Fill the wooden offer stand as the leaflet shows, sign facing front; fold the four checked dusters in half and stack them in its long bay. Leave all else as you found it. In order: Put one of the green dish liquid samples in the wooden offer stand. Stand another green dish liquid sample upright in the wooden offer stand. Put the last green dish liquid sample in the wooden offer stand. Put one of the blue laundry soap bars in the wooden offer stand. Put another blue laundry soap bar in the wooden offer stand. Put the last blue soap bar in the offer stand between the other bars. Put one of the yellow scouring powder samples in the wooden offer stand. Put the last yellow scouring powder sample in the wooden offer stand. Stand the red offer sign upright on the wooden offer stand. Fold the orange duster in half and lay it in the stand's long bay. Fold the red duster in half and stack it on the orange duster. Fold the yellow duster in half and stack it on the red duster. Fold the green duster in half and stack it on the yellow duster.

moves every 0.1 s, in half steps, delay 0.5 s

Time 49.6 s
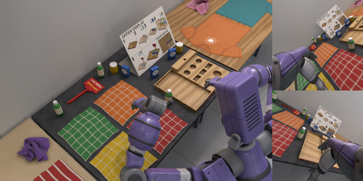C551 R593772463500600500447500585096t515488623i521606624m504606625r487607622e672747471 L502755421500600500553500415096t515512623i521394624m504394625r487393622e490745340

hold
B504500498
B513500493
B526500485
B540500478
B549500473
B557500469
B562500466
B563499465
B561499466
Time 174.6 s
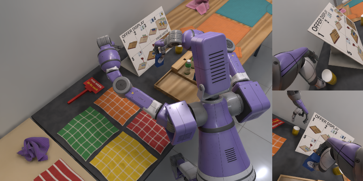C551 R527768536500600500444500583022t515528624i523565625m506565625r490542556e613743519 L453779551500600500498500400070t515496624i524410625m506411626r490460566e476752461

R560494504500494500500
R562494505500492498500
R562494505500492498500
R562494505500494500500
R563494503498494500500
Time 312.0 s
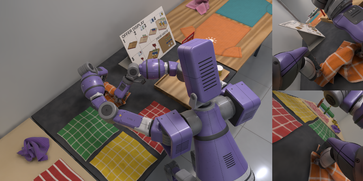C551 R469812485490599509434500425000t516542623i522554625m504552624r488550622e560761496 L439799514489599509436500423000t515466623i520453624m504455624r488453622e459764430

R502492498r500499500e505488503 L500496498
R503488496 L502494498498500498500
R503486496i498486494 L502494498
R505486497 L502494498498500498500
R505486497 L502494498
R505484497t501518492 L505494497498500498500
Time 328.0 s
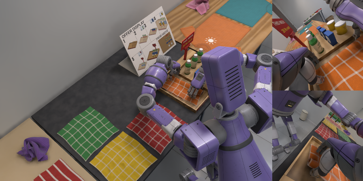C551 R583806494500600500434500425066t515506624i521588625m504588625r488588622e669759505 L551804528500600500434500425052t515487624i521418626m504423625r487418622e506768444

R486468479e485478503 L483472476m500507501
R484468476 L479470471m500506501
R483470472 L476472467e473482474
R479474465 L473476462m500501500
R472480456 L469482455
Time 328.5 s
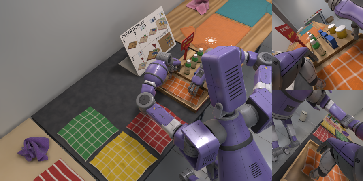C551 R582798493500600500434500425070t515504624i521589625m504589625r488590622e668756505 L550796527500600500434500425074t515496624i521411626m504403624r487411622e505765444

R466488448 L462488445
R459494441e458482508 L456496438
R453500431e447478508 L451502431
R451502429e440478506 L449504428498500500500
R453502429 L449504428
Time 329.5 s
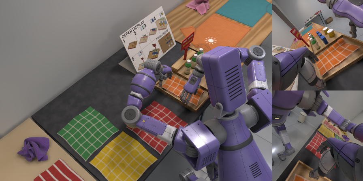C551 R566788469500600501434501425070t515504624i521589625m504589625r488590622e651746508 L532788501500600500434500425071t515496624i521411626m504411625r487411622e486763420

R456508436e428484481 L454508437
R459516442e433490480 L459514442
R465524450498498500500e441492480 L463524450
R470528459e450502484 L470530459500498500500
R473534464500498502500e456504485 L473536464
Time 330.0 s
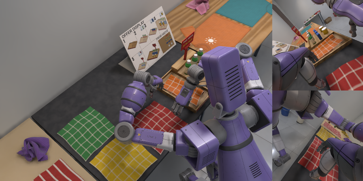C551 R553789449500600501434501425070t515504624i521589625m504589625r488590622e631740506 L519789481500600500434500425071t515496624i521411626m504411625r487411622e479764398

R478534469e459508483 L475534470
R479530475e466508487 L479530473
R484524480 L484524480498498500500
R491516486 L489516485
R493508493 L495510493
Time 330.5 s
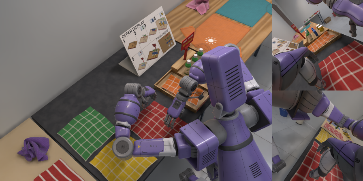C551 R544793435501600500435500424070t515504624i521589625m504589625r488590622e613738501 L509793467500600500434500425071t515496624i521411626m504411625r487411622e478765380

R498504498500498500500 L498504498
hold
R500500500500500500500
hold
hold
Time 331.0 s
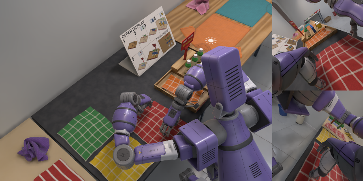C551 R538801428500600500435500424070t515504624i521589625m504589625r488590622e605739497 L503801459500600500436500424071t515496624i521411626m504411625r487411622e479765371

R500504502 L500504502502500500500
R500508502 L500508502
R500516502 L500518502
R500524502498500502500 L500524502502498498500
R500528502 L499526504
R500526500 L498526502
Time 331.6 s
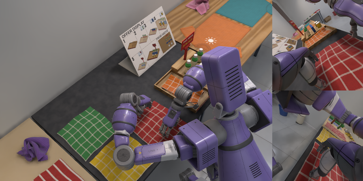C551 R537802427500600500436500423070t515504624i521589625m504589625r488590622e604740497 L503802459500600499436500424071t515496624i521411626m504411625r487411622e479765371

R500524500500498500500 L498524502502500498500
R500518502e500506502 L500518502
R500514502e498502500 L500514502
R500512500e498500500 L500510502
L500508500
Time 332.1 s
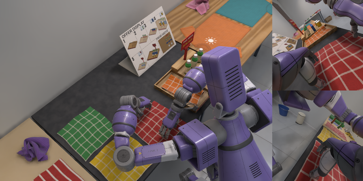C551 R537807428499600499436499424070t515504624i521589625m504589625r488590622e604743498 L502807460501600501436502423071t515496624i521411626m504411625r487411622e480767370

R498504500
hold
hold
hold
R502502500 L500504500
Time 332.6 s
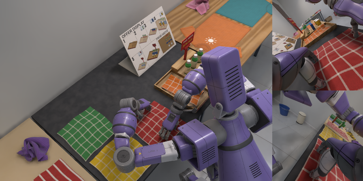C551 R537812428499600499436499423070t515504624i521589625m504589625r488590622e603745498 L502812460502600502436503423071t515496624i521411626m504411625r487411622e480768369

R502506500
L500504500
hold
hold
Rt500508500i500494500m500494500r500494500 Lt500493500i500504500m500506500r500505500
Rt500514500i500489500m500489500r500489500 Lt500487500i500510500m500511500r500510500
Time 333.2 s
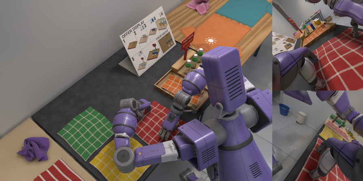C551 R537812428499600499436499423070t515504624i521589625m504589625r488590622e603745498 L502812460502600502436503423071t515496624i521411626m504411625r487411622e480768369

Ri500488500m500488500r500488500 Li500511500m500512500r500511500
Rt500503500i499500500m500499500r500496500 Lt500499501i500510500m500505500r500505500
Rt501512500i500496500m500499500r500497500 Lt500501500i500505500m500505500r500505500
R498504500t501521498i500492499m500497499r500498500 Lt501494500m500501500r500506500
Rt502527496i500487498m500494499 Lt501484499i500505499m500504499
Rt502526495i500489498m500493499r500497500 Lt502474497i500510498m500505498
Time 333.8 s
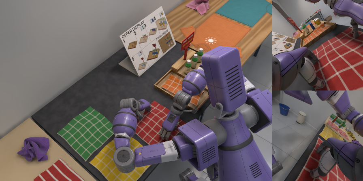C551 R537813428499600499436499423060t515508624i521582625m504583625r488582622e603745498 L502812460501600502436502423061t515494624i521417626m504418625r487418622e480768369

Rt501517496i500490498m500492499r500493500 Lt502472496i500511497m500507498r500502499
Rt499485503i500507501m500499501r500499500 Lt502476496i500510498m500508499r500505499
Ri500509502 Lt500491498m500507500r500508500
Rm500502502 Lt499502501i500502501m500505501r500508500
R500502502500500500500t499489502 Lt499507502r500507500
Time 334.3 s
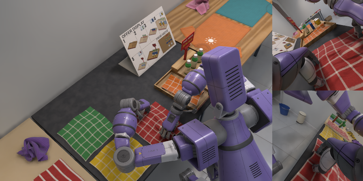C551 R537813428500600499436499423030t516529622i521570624m504577624r488577622e602745498 L502812460501600502436502423049t515490624i521427625m504425625r487426622e480768369

Rt499491501i500502500 Lt499507503m500502501r500505500
R500500500t499491501 Li500500501r500504500
Rt499491501m500502500 Lt500501501m500503500r500503500
Rt500493501 Li500502500m500503500r500503500
Rm500501500 Lt499500500m500503500r500503500
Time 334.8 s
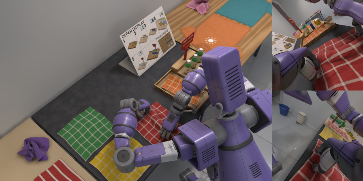C551 R537813428499600499436498423035t515524623i521574625m504574625r488575622e602745498 L502813460502600502436503423015t516466621i521438623m504434624r487435622e480768369

Li500503500
Rm500499499 Lm500502500r500502500
Rt500501500i500498500m500497499r500498500 Li500500501
Rt500505500i500496501m500494500r500495500 L500498500t500505501i500494501m500496501r500494501
R500504502t500506499i500496500r500495500 L500494500t500515502i500483502m500485501r500481501
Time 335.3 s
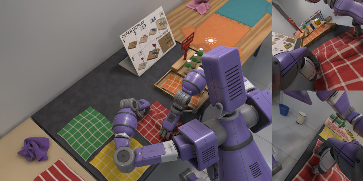C551 R537812427499600499436498423044t515517625i521576625m504576626r488575622e602745498 L502813460502600502436503423016t516469623i521438624m504438625r487441622e480768369

R500504502i500495500m500495500r500495500 L500488502498500502500t500521501i500476500m500479500r500477500
Rt500506500i500494500m500495500r500495500 L500484502t500518500i500480499m500483499
R500504500t500501500i500495500m500495500r500495500 L502484502i500489499m500489499r500487499
Ri500494500m500495500r500495500 L504486503r500492499
Ri500494500m500495500r500495500 L505488505m500497500
Ri500494500m500495500r500495500 L505492507498500500500
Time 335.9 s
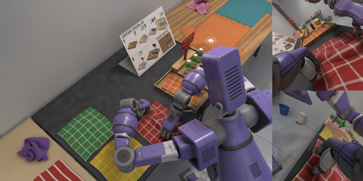C551 R537812428499600499436499423040t515517625i521573626m504572625r488572622e602745498 L502812460501600502436503423020t515472624i521437625m504436626r487440622e480768369

Ri500494500m500495500r500495500 L505492507r500499500
Ri500492500m500494500r500495500 L505492507
Ri500492499m500494500r500495500 L503494505
R502506502i500497499m500494500r500495500 L503496505
Rm500494500r500495500
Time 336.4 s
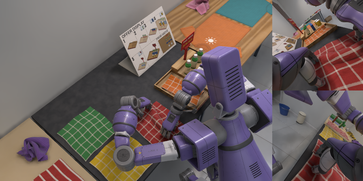C551 R537812428499600499436499423031t515518625i521565626m504564625r488564622e603745498 L503808461501600501436502423063t515492624i521414625m504414625r487414621e479767371

Rm500494500r500495500
Rm500494500r500495500
Rt500506500i500494499m500498499
Rt501516498i499489497m500497498r500497500
Rt502524494i499486495m501494496r500498500
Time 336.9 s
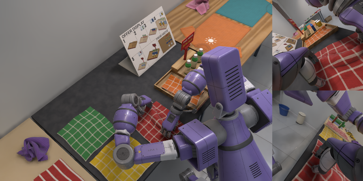C551 R537812427499600498436498423025t515519625i521561627m504556626r488556622e603746498 L504806463501600500436501423064t515493624i521414625m504414625r487413621e479768373

Rt502528493i499486495m501493497r500497500
Rm501493498
Rt501516495i500492497
Rt501517494i500490497m500494498
Rt501518494
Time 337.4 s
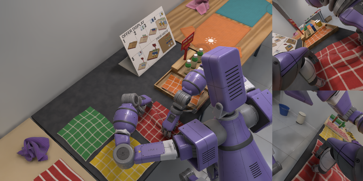C551 R537812428499600499436498423017t515521625i521557625m504550625r488550622e603745498 L504806463501600500436501423064t515493624i521414625m504414625r487413621e479768373

Ri499489496 L500502500
Rt501520493i498489496 L502506500
L504510501500502502500
Ri498488495 L506514501
L506516501500502502500
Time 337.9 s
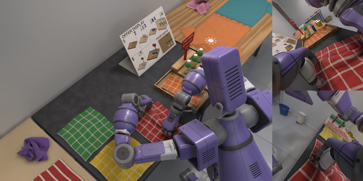C551 R537813428499600499436498423000t516534623i521550624m505546624r488547622e603746498 L504806463501600500436501423064t515493624i521414625m504414625r487413621e479768373

Rt502521493 L506516501500504500500
L504516503
L502514502
Ri499487494 L500512500
L500508500
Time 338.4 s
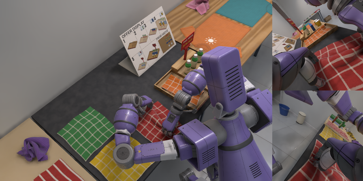C551 R537813428499600499436498423000t516534623i520549625m505545625r488547622e603746498 L505808463500600500436500423064t515493624i521414625m504414625r487413621e479768374

L500506500
Ri495490495 L500506500498500502500
Rt502520492i494491496
Ri495490496
Lm500499501
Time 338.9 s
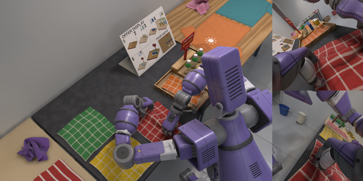C551 R537813428499600499436498423000t516534624i522549625m505546625r488547622e603746498 L506812463500600500434500425064t515493624i521414625m504414625r487413621e479769374

Ri498488495m500494497
Rt502521492i497488495 Lt500497500i500502500m500502501r500502500
Lt500491500i500508500m500507500r500508500
Ri498487494 L498506500498500500500t500487500i500512500m500512500r500512500
Ri498487494 Lt500489500i500511500m500512500r500511500
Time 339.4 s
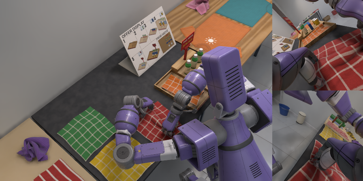C551 R537813428499600499436498423000t515535624i521548625m505546625r488547622e603746498 L506812463500600500434500425064t515493624i521414625m504414625r487413621e479770374

Lt500497500i500502500m500502500r500504500
Ri496489495 Lt501489498i500508499m500503499r500503500
Lt501480496i500513498m500505499r500503500
L498506498t501479495i500515497m500507499
Lt501484496i500515497m500507499r500504500
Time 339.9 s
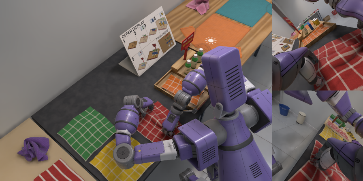C551 R537813428499600499436498423000t514535624i522548625m503545625r488547622e603746498 L506812463500600500434500425056t515488624i521418625m504416625r487418621e479770374

Lt500494499m500506500r500505500
Lt500503502i500502501m500505500r500506500
Lt499507503i500498502r500505500
Lt499507502m500504500r500504500
Lt499506502r500503500
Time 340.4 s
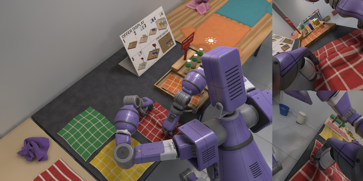C551 R537813428499600499436498423000t515535624i524547624m503545625r488547622e603746498 L506813464500600500434500425021t516465621i521430625m504426624r487428621e479770374

Lt500504501i500498500
Lt500504501m500503500
Li500498501r500501500
Lt500503501
hold
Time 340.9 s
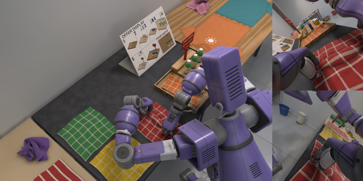C551 R537813428499600499436498423000t515535624i524546624m503545625r488547622e603746498 L506813463500600500434500425016t516464622i521437624m504429624r487435621e479770374

Lt500501500
L496506497t500493498i500503499m500504499
L495506495t501485496i500508498m500506499
L493506493t502480493i500511496m500507498
L490506490t502485495i499512497m500505499r500501500
L490504490500500500500i499508498m500504500r500502500
L490502490
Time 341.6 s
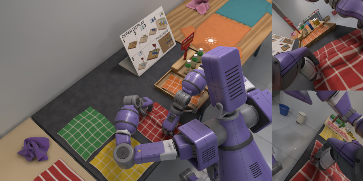C551 R537813428499600499436498423000t515535624i524546624m503545625r488547622e603746498 L506813463500600500434500425022t515470624i521436625m504430625r487438621e479770374

L490504490500500500500t501493497i500509497m500504499r500503500
L492504490t501492497i500510497m500504499r500503500
L493504493
L495504495r500502500
Lt501491497i500511497m500503500
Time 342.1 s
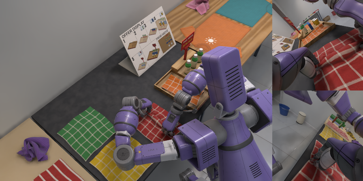C551 R537813428499600499436498423000t515535624i524546624m503545625r488547622e603746498 L505813462500600500434500425000t516455619i520441624m504438624r487439621e479769373

Lm500503499
Lt501490496i499512496r500501500
L498506498t501489496i499513496m500504499r500502500
hold
hold
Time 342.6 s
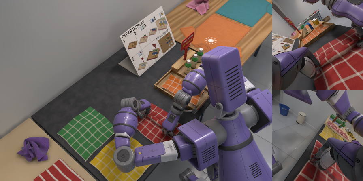C551 R537813428499600499436498423000t515535624i524546624m503545625r488547622e603746498 L503813460500600501434501425000t516454620i521441625m504441623r487442621e480769370

Lt501488495i499514495m501504499r500502500
hold
Lt501487495
hold
Lr500501500
L498504498t501487494i499515494m500505498
R500498500 L498502498
R500494500 L498498500
R500490502500502500500 L498492498
R500484502 L498486498
R500480500502502498500 L498482500
R502476502 L500476502t501487494
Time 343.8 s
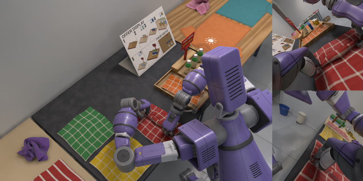C551 R537813428499600499436498423000t515535624i524546624m503545625r488547622e603746498 L503812460500600501434501425000t517454621i521441626m504443624r487447621e480768370

R501474504 L499472504
R501468506 L499468506
R500464508500502500500 L501466506
R500462510e512482500 L500462508
R500462510e512482500 L500460510
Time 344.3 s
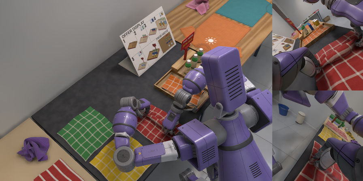C551 R537809428500600499435499424000t515535623i524546624m503545625r488547622e603743498 L502810459500600500434500425000t517454621i521441626m504443624r487447621e480768370

R498460508e510484500 L500460508
R500462508e510486500 L500462508
R500462508 L498462508
R500464510 L498462508
R500466508 L500466508
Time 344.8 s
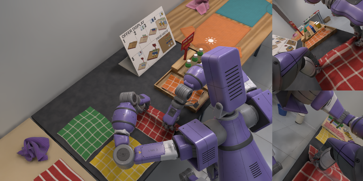C551 R537800430500600500435500424000t515535623i524546624m503545625r488547622e606740498 L502801461500600500434500425000t517454621i521441626m504444624r487447621e479767373

R501470506 L501470506
R501480504 L501478506
R499488504 L499488504
R500494502 L500494502e500492502
hold
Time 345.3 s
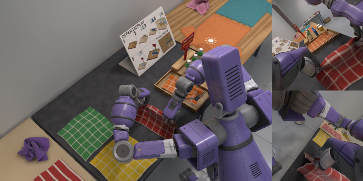C551 R537790432500600500435500424000t515535623i524546624m503545625r488547622e609736499 L502790463500600500434500425000t517454621i521441626m504444624r487447621e478765377

hold
hold
hold
hold
hold
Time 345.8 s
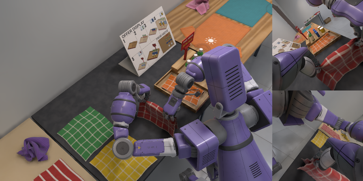C551 R537785434500600500435500424000t515535623i524546624m503545625r488547622e610735499 L502785464500600500434500425000t517454621i521441626m504444624r487447621e478763380

hold
hold
hold
hold
hold
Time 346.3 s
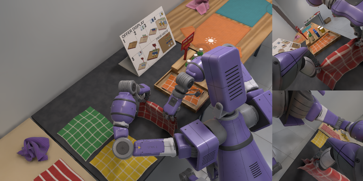C551 R538785434500600500435500424000t515535623i524546624m503545625r488547622e610735499 L502785464500600500434500425000t517454621i521441626m504444624r487447621e478763380

hold
hold
hold
R503500507 L503500505
R507500514 L508500512
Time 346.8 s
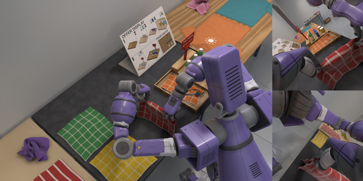C551 R538785434500600500435500424000t515535623i524546624m503545625r488547622e610735499 L502785464500600500434500425000t517454621i521441626m504444624r487447621e478763380

R516502524 L516502524
R522504533e534506515 L523504535
R530504543e543506517 L530504545
R533504550 L531504547
R532504552 L533504550
R533504550 L533504550
R533506550 L535504550
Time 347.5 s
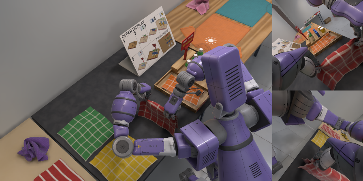C551 R539785436500600500434500424000t515535623i524546624m503545625r488547622e613736500 L504785467500600500434500425000t517454621i521441626m504444624r487447621e478763383

R531506545 L533506546
R532506543e545510507 L532506543e510496543
R530506541 L528508541
R529508539 L529508539
R529510539 L529508539
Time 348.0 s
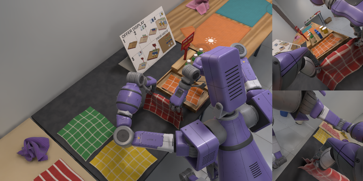C551 R548786449500600500434499424000t515535623i524546624m503545625r488547622e626740506 L513786480500600500434500425000t517454621i521441626m504444624r487447621e479764397

R527508538 L527508536
R525510536 L526510534
R524512532 L524512532
R525512530e531504500 L525514530
R523512527e527506497 L523514527
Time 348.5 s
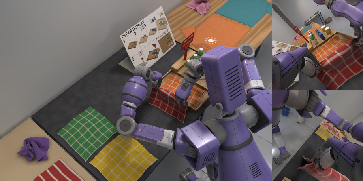C551 R556788461499600500435499424000t515535623i524546624m503545625r488547622e639745508 L521788492500600500434500425000t517454621i521441626m504444624r487447621e482764410

R521514525e529508498 L521514525
R522516523e523514499 L519514524
R520516522e525512499 L522514523e512504521
R521516525 L522518523e514498523
R519512524 L521510525e516498524
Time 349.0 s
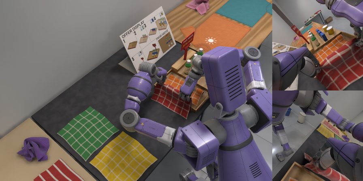C551 R563791471500600500435500424000t515535623i524546624m503545625r488547622e648749508 L528791501500600500434500425000t517454621i521441626m504444624r487447621e486765419

R520516522 L520516522
R520512522 L518514522
R518512520 L518514520
R518512520 L518512520
R518512520 L518512520
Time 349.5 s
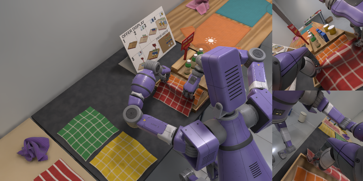C551 R569795477499600500435499424000t515535623i524546624m503545625r488547622e655752508 L534794508500600500434500425000t517454621i521441626m504444624r487447621e490766426

R516512520 L516510520
R516512520 L517510518
R516510520 L517512518
R517510518 L516512520
R515510517 L516510520
